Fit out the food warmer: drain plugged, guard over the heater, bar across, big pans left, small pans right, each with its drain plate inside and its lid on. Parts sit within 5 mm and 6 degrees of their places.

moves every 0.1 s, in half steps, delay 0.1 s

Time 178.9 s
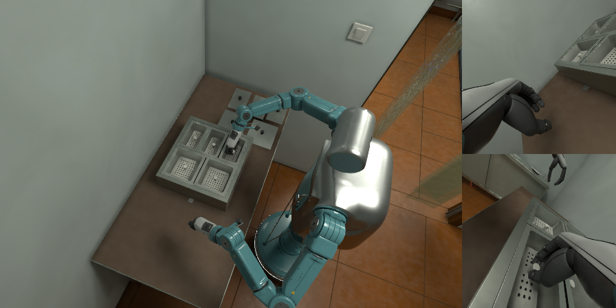C558 R524830458505600496440500420010t515533624i521559626m504556625e601770500 L488803345482598510586521453028t515475625i522431625m504431626e561781274

hold
Rt501506498i500495498m500499499
R500504500t501500500i500500501m500499500
Rt500499500i500501500m500501500
R500500500t500499500i500502500m500502500
R501486498t500498500i500502499m500503500e500486506
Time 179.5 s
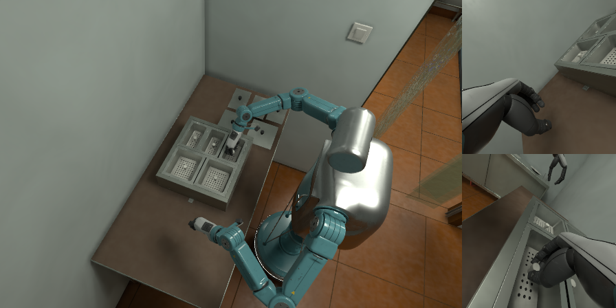C558 R524831458505600496440500420012t515531625i521560627m504556625e601770499 L488803345482598510586521453028t515475625i522431625m504431626e561781274

R500468500t500498500i500503500m500503500
R502448501t500493500i500509499m500510500
R502438501t500495500i500507500
R500438500t500497500
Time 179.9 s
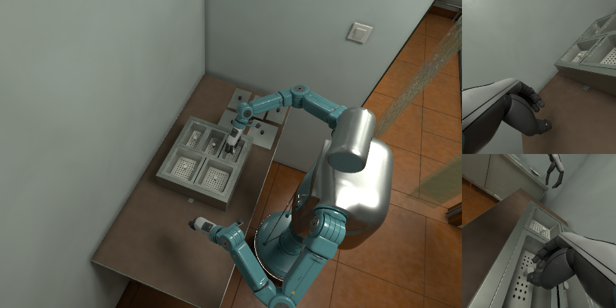C558 R524823458505600496440500420023t515526625i521566626m504564625e601767501 L488803345482598510586521453028t515475625i522431625m504431626e561781274

R500444500i500501500m500503501
R500450500
R500456500
R500474500
